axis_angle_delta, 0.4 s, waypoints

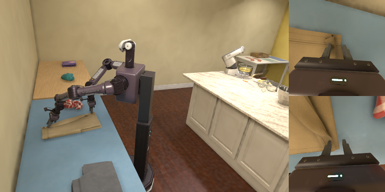R 457 -94 825, 5 -6 -100, 64 -76 8, 35. L 677 254 828, 44 26 -86, 64 -76 10, 36. Base. Camera -391 1488 1846, 18 -89 -42, -97 -24 8

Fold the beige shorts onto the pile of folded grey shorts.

right position: 4.0 -4.7 0.5; rotation: -0.76 -0.65 0.03 2.7
left position: 3.9 -4.9 0.4; rotation: -0.78 -0.63 0.05 2.1
base: 0.0 0.0 0.0
